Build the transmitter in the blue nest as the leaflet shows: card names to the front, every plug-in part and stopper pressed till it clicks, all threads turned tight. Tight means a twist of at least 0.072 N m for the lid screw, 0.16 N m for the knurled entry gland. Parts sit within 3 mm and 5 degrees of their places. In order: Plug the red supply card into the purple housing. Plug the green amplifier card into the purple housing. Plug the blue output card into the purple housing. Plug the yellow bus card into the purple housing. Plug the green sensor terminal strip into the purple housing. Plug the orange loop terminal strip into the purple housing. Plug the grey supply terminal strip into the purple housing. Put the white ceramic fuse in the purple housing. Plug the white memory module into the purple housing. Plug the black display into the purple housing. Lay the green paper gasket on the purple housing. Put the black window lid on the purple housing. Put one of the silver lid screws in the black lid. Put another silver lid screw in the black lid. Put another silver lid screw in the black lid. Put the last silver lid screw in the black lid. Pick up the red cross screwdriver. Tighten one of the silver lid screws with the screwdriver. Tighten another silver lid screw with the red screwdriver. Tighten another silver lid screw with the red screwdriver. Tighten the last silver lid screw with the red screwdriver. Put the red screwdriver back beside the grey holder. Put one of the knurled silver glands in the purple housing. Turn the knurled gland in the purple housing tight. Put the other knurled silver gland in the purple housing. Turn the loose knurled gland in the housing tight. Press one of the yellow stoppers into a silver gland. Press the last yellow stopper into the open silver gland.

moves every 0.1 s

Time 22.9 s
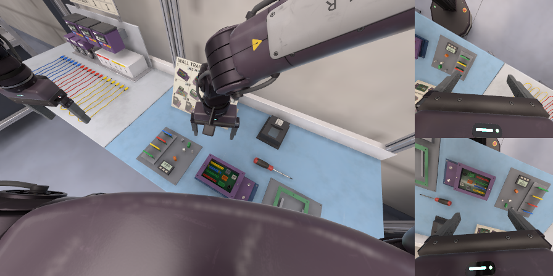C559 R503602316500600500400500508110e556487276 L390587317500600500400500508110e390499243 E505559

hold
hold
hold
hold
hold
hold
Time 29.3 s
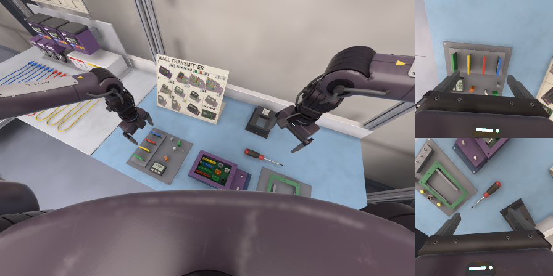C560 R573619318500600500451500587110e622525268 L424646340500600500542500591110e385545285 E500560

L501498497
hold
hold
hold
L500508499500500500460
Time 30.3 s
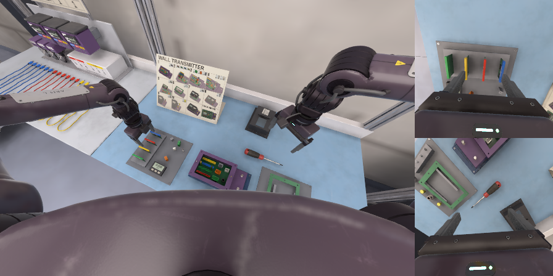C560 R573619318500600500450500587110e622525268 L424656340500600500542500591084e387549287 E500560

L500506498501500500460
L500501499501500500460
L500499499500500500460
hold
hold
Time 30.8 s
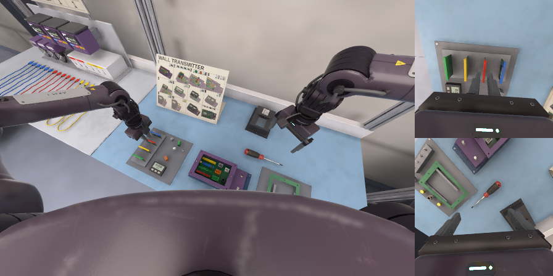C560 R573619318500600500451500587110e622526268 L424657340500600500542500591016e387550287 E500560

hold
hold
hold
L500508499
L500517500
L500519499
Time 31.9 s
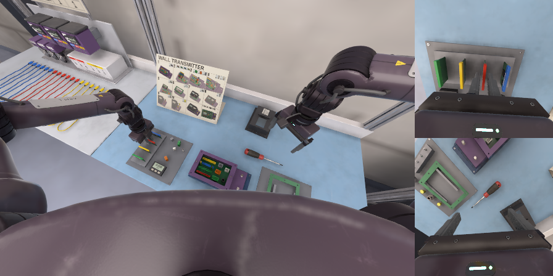C560 R573619318500600500450500587110e622526268 L424665340500600500541500591016e389554289 E500560

hold
hold
hold
hold
hold
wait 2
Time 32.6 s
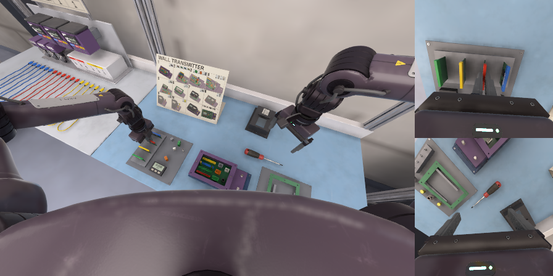C560 R573619318500600500450500587110e622525268 L424665340500600500541500591005e389554289 E500560

L500494499e501496501
L500489499e500493500
L500485499e499493499
L500483499e499492498
L500476498
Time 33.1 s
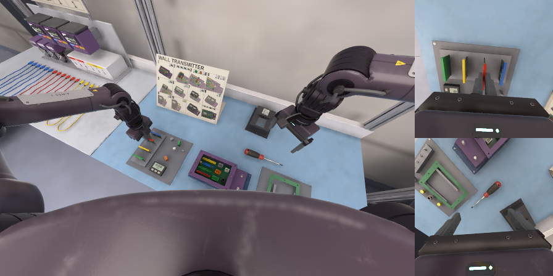C560 R573619318500600500450500587110e622525268 L424659340500600500541500591005e388550288 E500560

L503470497
L515470490
L528473482
L537481476
L541487474
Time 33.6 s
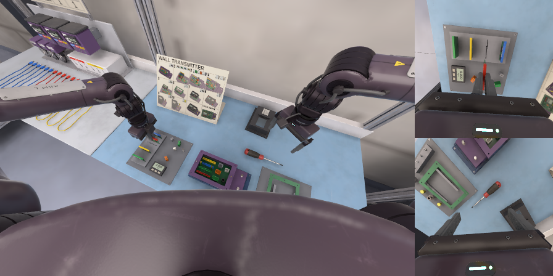C560 R573619318500600500450500587110e622526268 L437645332500600500541500591005e386546287 E500560

L543491473e512496514
L543492473e516497517
L543493473e518497519
L543493472
L543492473
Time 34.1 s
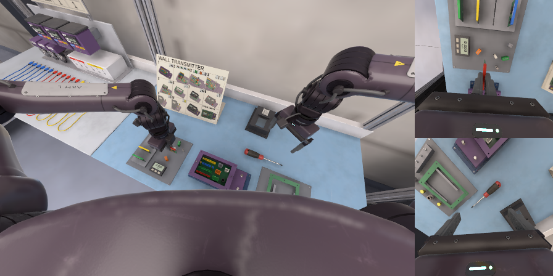C560 R573619318500600500450500587110e622526268 L459641319500600500541500591005e395544296 E500560

L542493473e530494523
L542492473e535488523
L542493473e538492522
L543494473e544491521
L542496473e547490519
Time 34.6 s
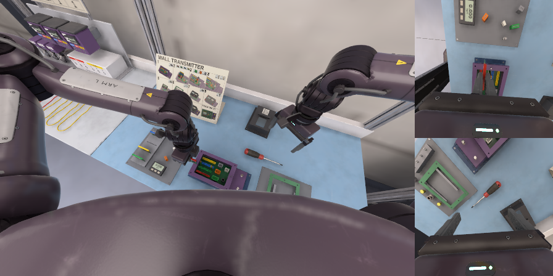C560 R573619318500600500450500587110e622526268 L485637303500600500541500591005e415540308 E500560

L538505475e545499516
L532516478e540512512
L518526487e527519507
L505531496e510521504
L499526499e502524502
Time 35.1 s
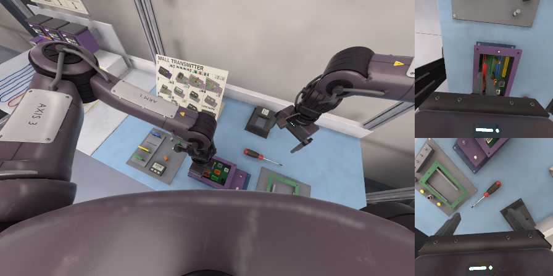C560 R573620318500600500450500587110e621526269 L496650296500600500541501591005e432547314 E500560

L497519499
L498509499
hold
hold
hold
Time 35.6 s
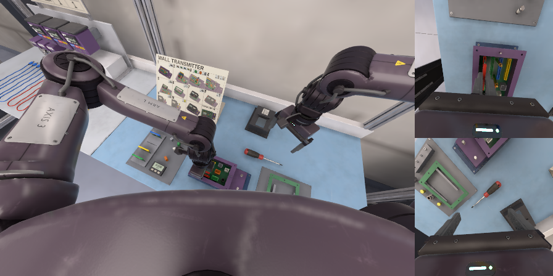C560 R573619318500600500451500587110e622525268 L496652296500600500541500591005e433550314 E500560

hold
hold
L497500499
L497500499
hold
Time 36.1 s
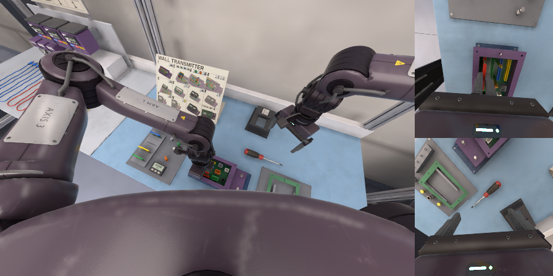C560 R573619318500600500450500587110e622525268 L495653296500600500541500591005e432550314 E500560

hold
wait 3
L499504500501501500500
L499509500501502500500
L499511499
L499510499500501499500
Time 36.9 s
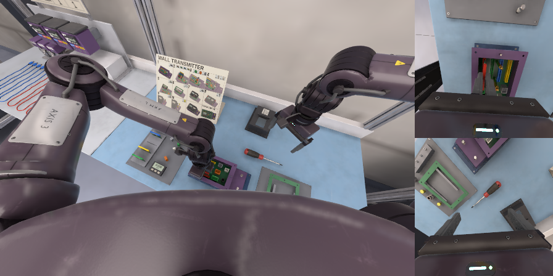C560 R573619318500600500451500587110e622525268 L495656296500600500543500590005e433552314 E500560

L499511499
L499514499
hold
L499508500
hold
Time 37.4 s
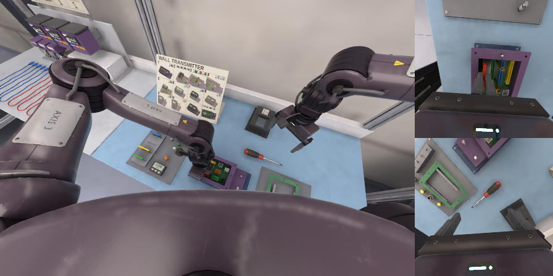C560 R573619318500600500451500587110e622526269 L496658297500600501543499590005e433554314 E500560

hold
hold
L499506499
L499503499
L499500499
L499498499
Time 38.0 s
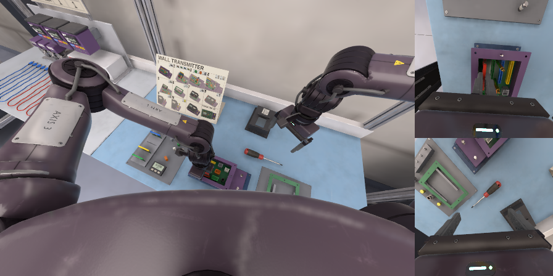C560 R573619318500600500450500587110e622525269 L495658297500600500543500590005e433553314 E500560

hold
hold
hold
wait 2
L499498499500500500510
L499498499500500500508
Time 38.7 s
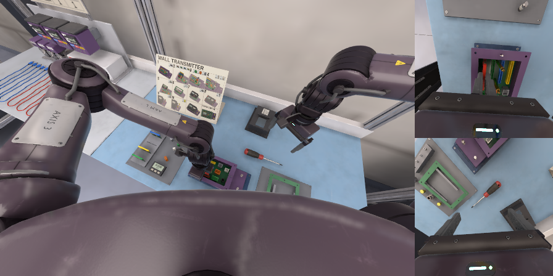C560 R573619318500600500450500587110e622525268 L495658296500600500543500590005e432553314 E500560

hold
hold
hold
hold
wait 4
L500500499
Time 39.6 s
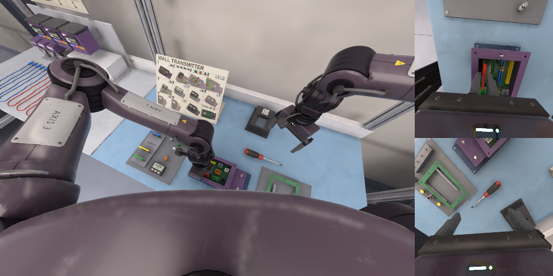C560 R573619318500600500451500587110e622525268 L495657296500600500543500590013e432553314 E500560

hold
hold
hold
L499489498
L497478499500500500503
L486475502
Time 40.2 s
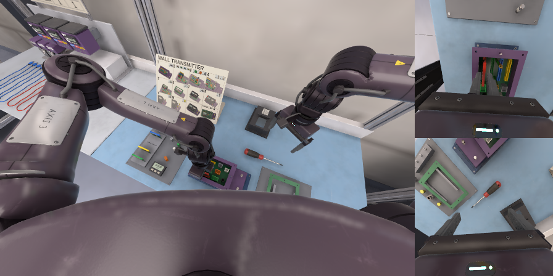C560 R573619318500600500451500587110e622525268 L496654296500600500543500590013e431551313 E500560

L474478505
L461488509e460485488
L453498511e454490483
L450504511e453494479
L450506511
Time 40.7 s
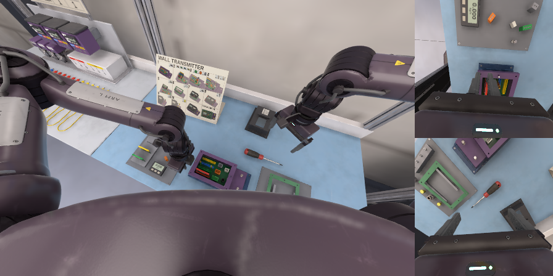C560 R573619318500600500450500587110e622525268 L477648301500600500543500590016e409544306 E500560

L451507512
L452507511500499500500
L451507511e459508464
L450507511e465509464
L450508511e470509464
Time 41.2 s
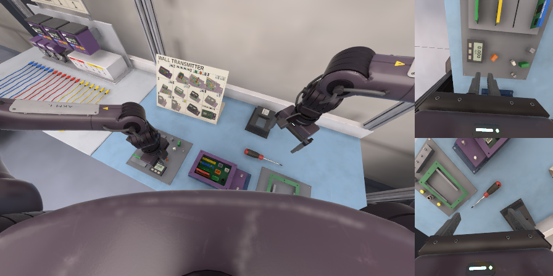C560 R573619318500600500451500587110e622526268 L448652309501600500542500591016e387546287 E500560

L451507512e474510464
L451507512
L453506511
L458506509
Re499498502 L465505508e493506483
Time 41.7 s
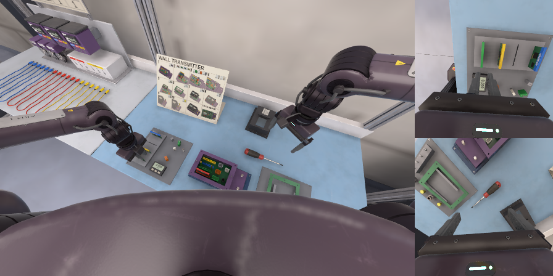C560 R573619318500600500450500587110e622525268 L425655315501600500542500591016e376549270 E500560

L474503506
L482502504
L491500502
hold
L501499499
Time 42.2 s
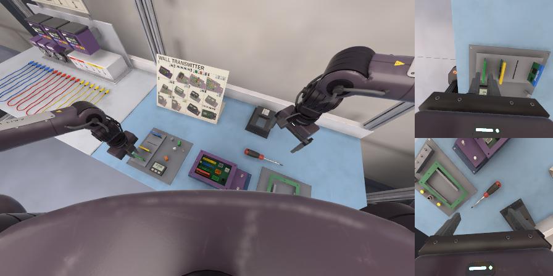C560 R573619318500600500451500587110e622525268 L414657317501600500542500591016e375551266 E500560

hold
hold
hold
L501499499
L502499499
hold
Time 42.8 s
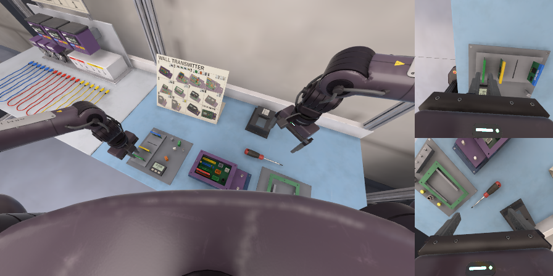C560 R573619318500600500450500587110e622525268 L414657317501600500542500591016e375551266 E500560

hold
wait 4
L500509499500499501500
L499518499
L500519498
L500514499
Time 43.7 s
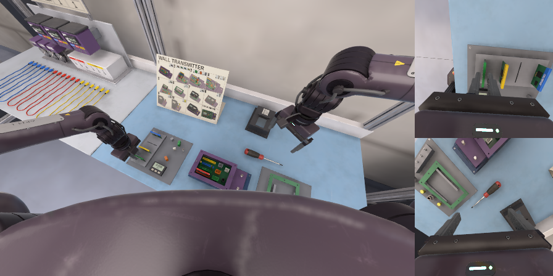C560 R573619318500600500451500587110e622525268 L414663317500600500541500591016e376553269 E500560

L500507499
hold
hold
L500499499500500500484
hold
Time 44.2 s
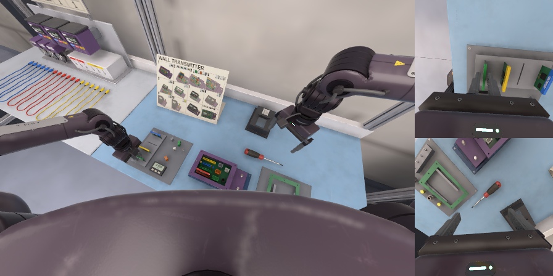C560 R573619318500600500451500587110e622525268 L414665317500600500541500591016e376553270 E500560

hold
hold
hold
hold
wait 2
L501494499
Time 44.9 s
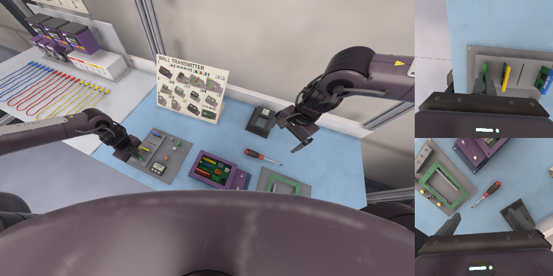C560 R573619318500600500450500587110e622525268 L414665317500600500541500591005e376553270 E500560

L501488499
L500485499
L500483499
L501475499
L504469498
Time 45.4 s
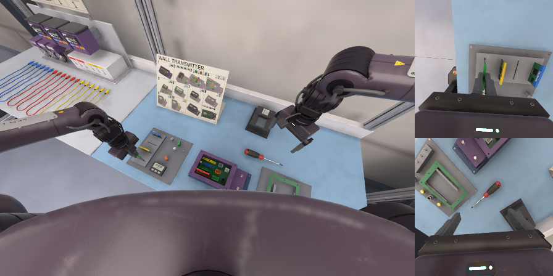C560 R573619318500600500450500587110e622525268 L414656317500600500541500591005e375551266 E500560

L519470495
Re499500502 L535475493500500500500e506492514
L545482491e511492526
L549487491e514494531
L550491490e518495535
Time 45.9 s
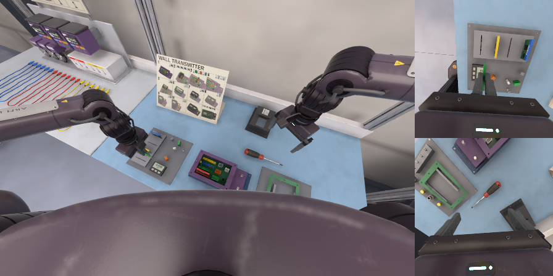C560 R573619318500600500451500587110e622525269 L433644314500600500541500591005e378548274 E500560

L551492490
L550493490
L550493489
L550492489500500499500e537490538
L550492489e543486537
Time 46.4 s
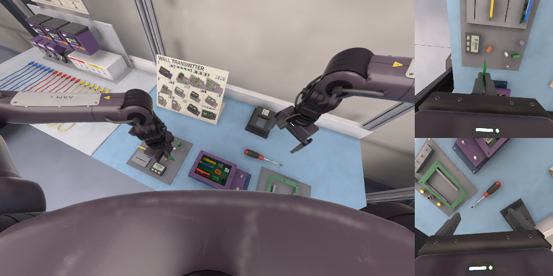C560 R573620318500600500450500587110e622526268 L460641309500600500541500591005e394545294 E500560

L549492490e544489533
L550492490e550486530
L550493490e552487526
L548497490e549497521
L545505491e548507516
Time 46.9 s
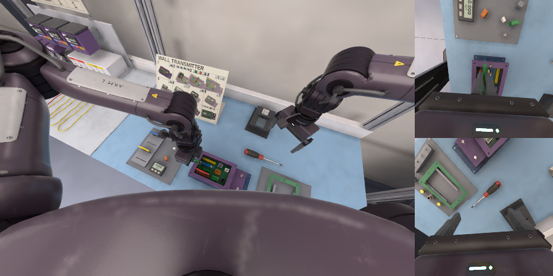C560 R573620318500600500451500587110e622526268 L488637304500600500541500591005e420540310 E500560

L538515492
L522525495
L506531498
L498528499
L497518499
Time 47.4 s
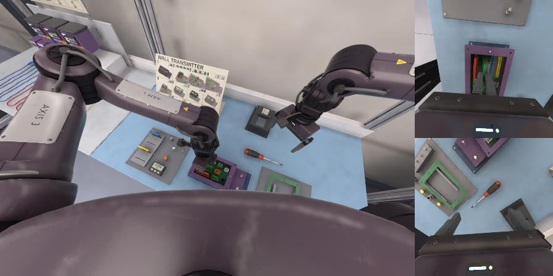C560 R573619318500600500451500587110e621525268 L498649302500600500541500591005e433548314 E500560

L498509499
hold
hold
hold
L499499499
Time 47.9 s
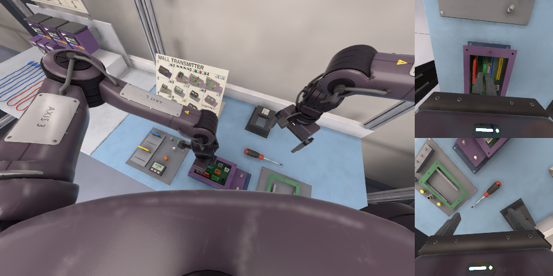C560 R573619318500600500451500587110e622525268 L498652302500600500541500591005e433549314 E500560

hold
L498499499
L498499499
L498499499
hold
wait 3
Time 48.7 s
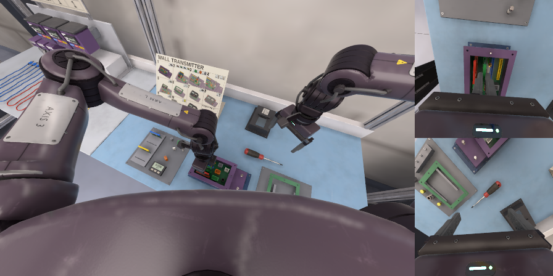C560 R573619318500600500451500587110e622525268 L498652302500600500541500591005e433549314 E500560

hold
L499505499
L499510499
L499512499
L499511499
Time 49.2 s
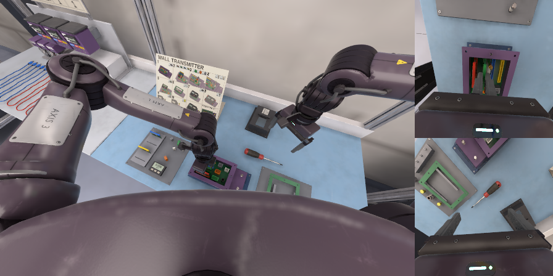C560 R573619318500600500450500587110e622525268 L498656302500600500541500591005e434552314 E500560

L499511499
L499513499
L499513499
hold
L499509499
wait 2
L499506499
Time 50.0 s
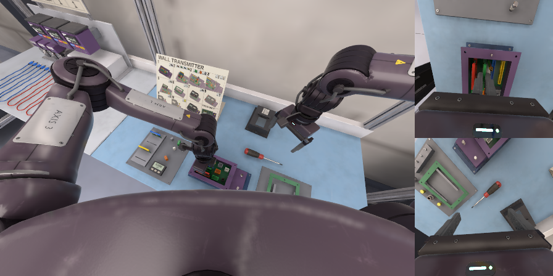C560 R573619318500600500451500587110e622525269 L498657303500600500541500591005e434553315 E500560

L499504499e502500500
L499501499e501498500
L499498499e499498500
Le499499500
hold
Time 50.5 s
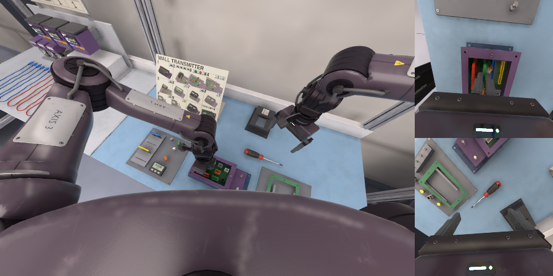C560 R573619318500600500450500587110e622525268 L498658302500600500541500591005e434553314 E500560

hold
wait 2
L499498499500500500510
L499498499500500500508
hold
hold
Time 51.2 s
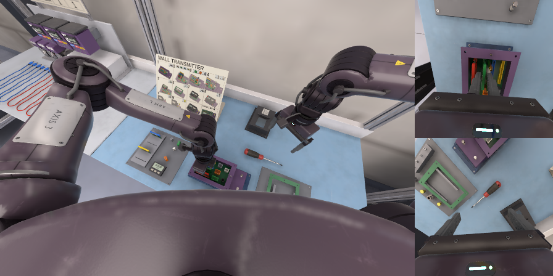C560 R573619318500600500451500587110e622525268 L498657302500600500541500591013e434553314 E500560

hold
hold
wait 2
L499489499
L498478500500500499503
L489473506
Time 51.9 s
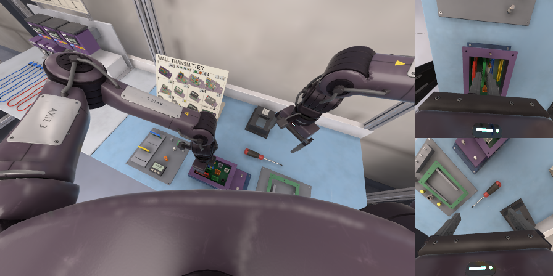C560 R573619318500600500451500587110e622525268 L498654302500600500541500591013e433550314 E500560

L478475513500500500500
L468484521
L460495527500500501500e466487489
L456501529
L457503530
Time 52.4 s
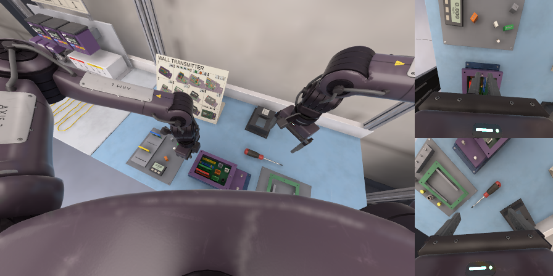C560 R573619318500600500450500587110e622525268 L480646315500600500541500591016e415542308 E500560

L457505529
L458504529
L457504529
L457504529
L457505529e486498490
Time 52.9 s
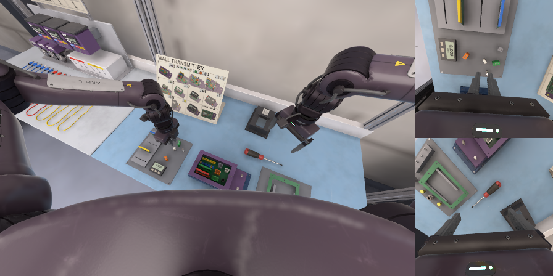C560 R573619318500600500451500587110e622526268 L459649330500600500541500591016e401542300 E500560

L458505529e491498493
L458505529e492502494
L459506528e496504497
L464508525e496510498
L470509520e498512500
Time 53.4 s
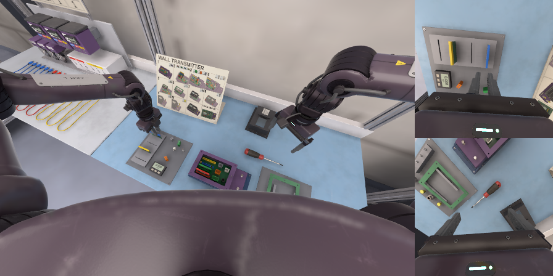C560 R573619318500600500450500587110e622525268 L435652347500600500541500591016e396543297 E500560

L479512512e503512503
L489511507
L496506502
L500501500
hold
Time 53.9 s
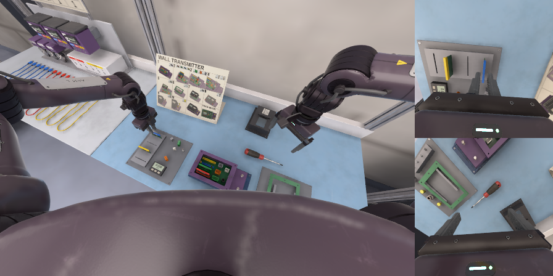C560 R573619318500600500450500587110e622525268 L429656351500600500541500591016e397547297 E500560

hold
hold
hold
hold
L501499499
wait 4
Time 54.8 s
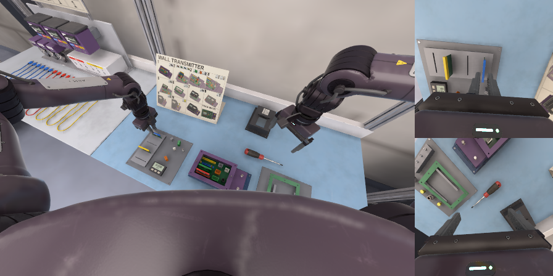C560 R573619318500600500450500587110e622525268 L430656351500600500541500591016e397547297 E500560

hold
hold
L500509498
L499518498
L499519499
L500515499
